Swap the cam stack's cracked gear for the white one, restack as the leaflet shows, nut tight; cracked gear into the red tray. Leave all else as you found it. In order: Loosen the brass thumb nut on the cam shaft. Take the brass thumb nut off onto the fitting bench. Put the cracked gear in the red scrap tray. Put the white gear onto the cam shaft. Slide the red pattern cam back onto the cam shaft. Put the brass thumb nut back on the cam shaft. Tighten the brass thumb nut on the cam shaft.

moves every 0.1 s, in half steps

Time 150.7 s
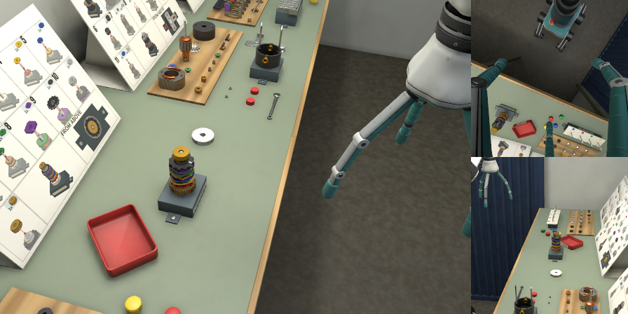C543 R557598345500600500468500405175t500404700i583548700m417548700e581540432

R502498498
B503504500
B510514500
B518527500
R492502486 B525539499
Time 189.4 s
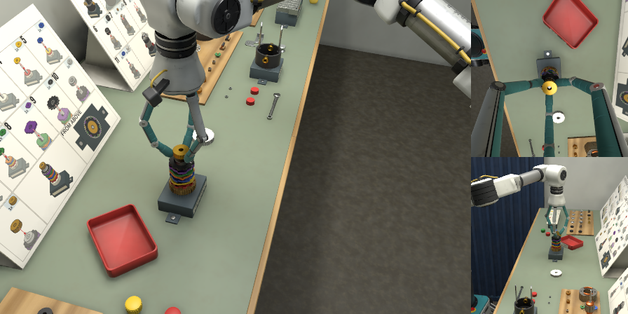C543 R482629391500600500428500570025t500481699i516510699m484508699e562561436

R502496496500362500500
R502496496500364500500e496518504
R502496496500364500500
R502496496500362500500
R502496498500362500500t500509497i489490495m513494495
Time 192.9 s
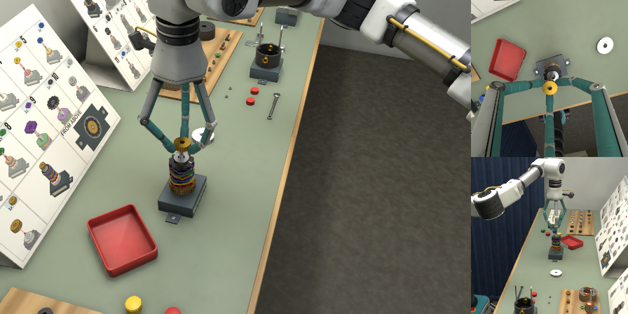C543 R483622388500600500588500547024t500482698i516510699m485509699e557573436

R539498395500518500500
R544510379500522500500e475494475
R543530381500522500500t500518494i475484488m523486490e475498475
R539552395500524498500t500513496i480487491m518489493
R530580421498524498500
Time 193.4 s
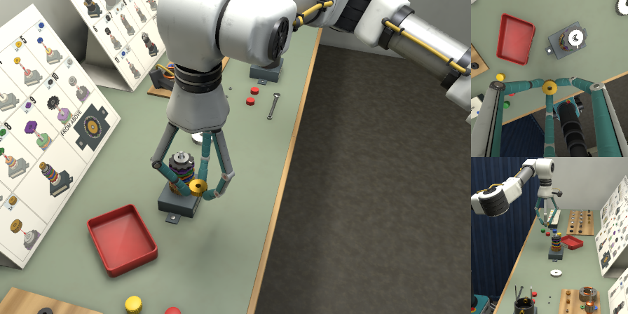C543 R491628364500600501595500532024t500481698i516510698m485508699e553572431

R522606445498526500500
R513622468498524500500i480487492m519490493
R506624484500522500500e498566510
R504606492500518500500e500554508
R502584496500512500500e502542506
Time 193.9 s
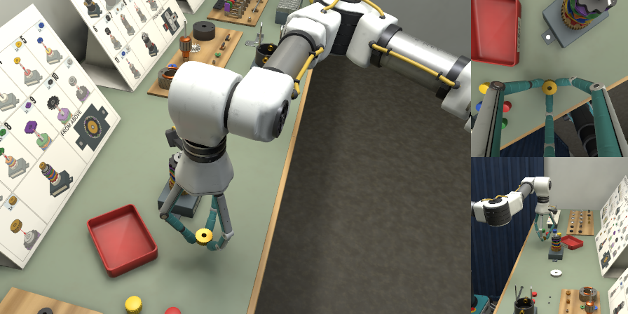C543 R494651359500600500599500516024t500481698i516510698m485508699e550583431

R502558498
R502538498
R502522498
hold
hold
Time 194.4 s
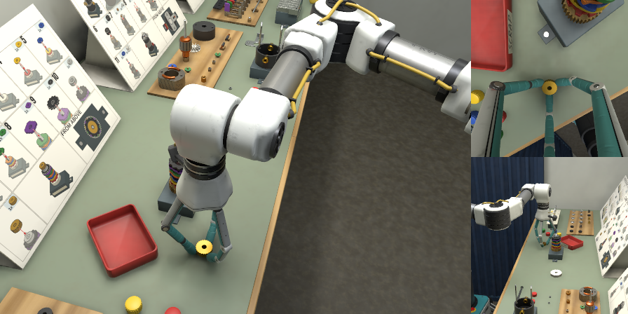C543 R494658359500600500599500514024t500481698i516510698m485508699e550588431

Rt501516495i479486491m520489492
hold
Rt501518494i476484489m523487490
Rt500509497i487492495m512493496
Rt500499500i500500501m500500501
R500498498i501501500m499501500
Rt500499500i501501500m498501500
Rt500499500i502501500m498501500
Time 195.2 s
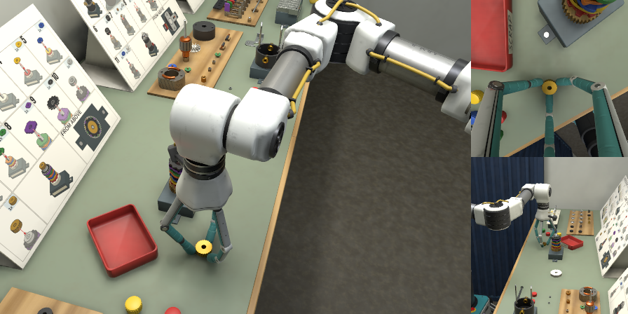C543 R493658359500600500599500515028t500479698i518511699m483509699e550588431

Rt500498500i502501500m498501500
Rt500491500i509505500m489506500
Rt500485501i516509501m482511501
Ri517510500m481511500
Ri514508500m486509500
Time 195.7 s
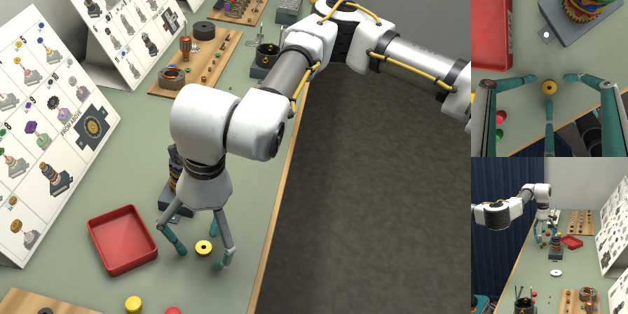C543 R493658359500600500599500515066t500464699i535520699m464520699e550588431

Rm493504500
Rt500502500i501500500m502499500
Rt500512498i483490498m518490498
Rt500521495i470482494m530483494
Rt500521494i467481491m531482491
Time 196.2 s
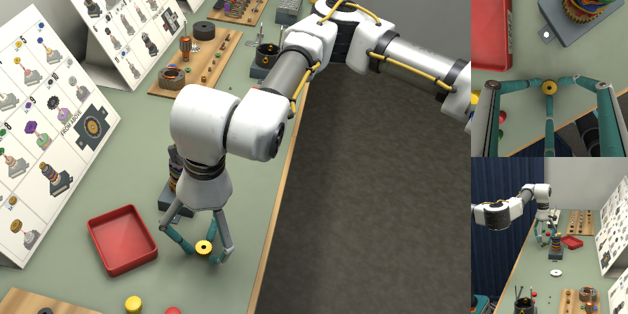C543 R493658359500600500599500515036t500477697i522512696m479512696e550588431

Rt500486503i511506503m489506503
Rt500479505i519511505m481511505
Rt500481504i520512505m480512505
Rt500493501i507505501m493504501
hold
Rt500503499i501501500
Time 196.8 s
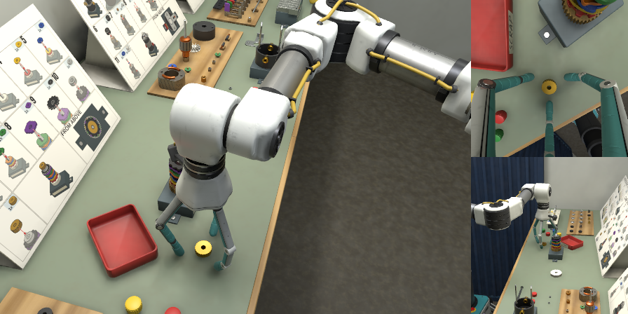C543 R493658359500600500599500515067t500459700i534520700m466520700e550588431

hold
R502494498500502500500t500503500m501500500
R502482498500504500500t500501500i499500500
R502458498500506500500m502499500
R502426496500508502500i498499500
R500398498500512500500
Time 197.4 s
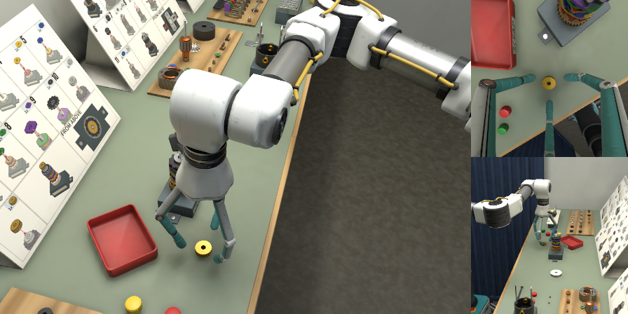C543 R493650359500600500599500511063t500463699i533519700m467519700e550585431

R500378500500516500500i499499500e504434494
R496374510500518500500
R491382524500518500500
R485400548502518500500
R474424571500518500500
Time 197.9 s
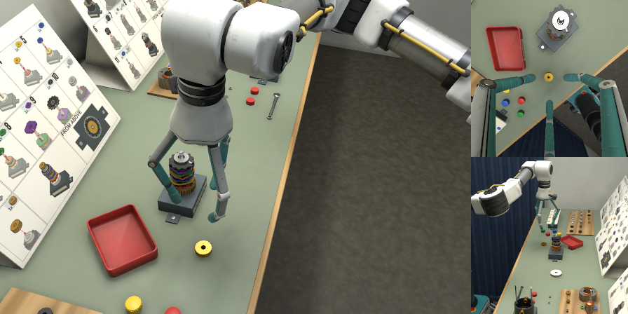C543 R491627365500600500600500499063t500463699i533519700m467519700e552573431

R465450593500518500500
R461472611500518500500e529496527
R461490611502518500500
R465504599502516500500
R474526575502514500500
